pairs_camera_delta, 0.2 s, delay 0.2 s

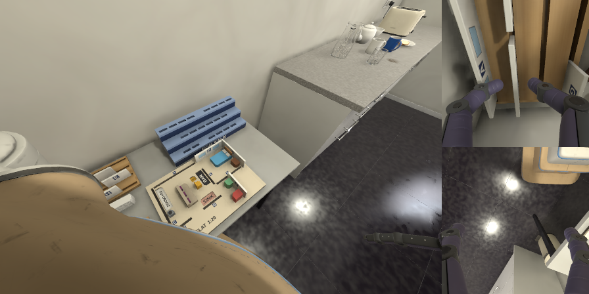R 393 227 311, 0 62 78, -88 -37 30, 126, tips 0 -74 146, 0 74 147. L -705 204 562, -12 68 72, 60 63 -50, 31, tips 0 24 146, 0 -24 146. Base. Head 29 52. Camera 664, 0 -62 -79

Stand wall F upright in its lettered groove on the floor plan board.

R: position x=+0 y=+0 z=+0 thumb thumb_x=+0 thumb_y=+0 thumb_z=+0 index index_x=+0 index_y=+0 index_z=+0 | L: position x=-9 y=+4 z=+0 rotation rx=-0.6 ry=-1.6 rz=-1.3 grip=+1 thumb thumb_x=+0 thumb_y=+0 thumb_z=+0 index index_x=+0 index_y=-1 index_z=+0 | base forward=+0 left=+0 turn_left=+0.0 | head pan=-0.1 tilt=+0.0
